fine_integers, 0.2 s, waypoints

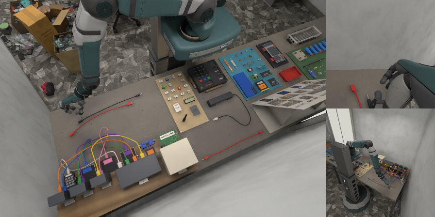R 85 -628 885, 40 -26 -88, -55 -84 0, 10, tips 18 29 106, 17 66 108, 7 43 74. Base. Camera 520 -355 1690, -33 18 -93, 40 92 3
8521,-62759,88469,27939,-8335,7120,1020,1763,2913,10631,1741,6556,10765,658,4310,7387,0,0,0

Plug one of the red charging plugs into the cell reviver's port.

9697,-63887,87393,27574,-8401,7606,1241,1763,2713,10631,1746,6598,10766,655,4362,7341,-2,0,-1
